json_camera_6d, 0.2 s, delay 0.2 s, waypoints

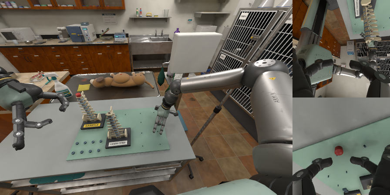R 85 164 701, -24 72 65, -16 63 -76, 38, tips 0 -29 129, 23 101 130, 0 27 130, -23 103 129. L -296 63 327, 74 61 27, 27 -64 72, 34, tips 0 27 129, 23 -103 129, 0 -25 131, -23 -100 131. Base. Camera 635, 0 -74 -67
{"right": {"position": [0.085, 0.164, 0.701], "rotation": [0.957, 0.287, 0.035, -0.160, 0.627, -0.762], "gripper": 0.038, "thumb": [0.000, -0.029, 0.129], "index": [0.023, 0.101, 0.130], "middle": [0.000, 0.027, 0.130], "ring": [-0.023, 0.103, 0.129]}, "left": {"position": [-0.296, 0.063, 0.327], "rotation": [-0.618, 0.459, 0.638, 0.266, -0.642, 0.719], "gripper": 0.034, "thumb": [0.000, 0.027, 0.129], "index": [0.023, -0.103, 0.129], "middle": [0.000, -0.025, 0.131], "ring": [-0.023, -0.100, 0.131]}, "base": [0.000, 0.000, 0.000]}

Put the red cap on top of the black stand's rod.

{"right": {"position": [0.085, 0.167, 0.705], "rotation": [0.955, 0.296, 0.024, -0.174, 0.624, -0.761], "gripper": 0.038, "thumb": [0.000, -0.028, 0.128], "index": [0.023, 0.103, 0.129], "middle": [0.000, 0.028, 0.131], "ring": [-0.023, 0.102, 0.129]}, "left": {"position": [-0.296, 0.063, 0.327], "rotation": [-0.618, 0.459, 0.638, 0.266, -0.642, 0.719], "gripper": 0.034, "thumb": [0.000, 0.027, 0.129], "index": [0.023, -0.102, 0.130], "middle": [0.000, -0.024, 0.131], "ring": [-0.023, -0.103, 0.128]}, "base": [0.000, 0.001, 0.000]}
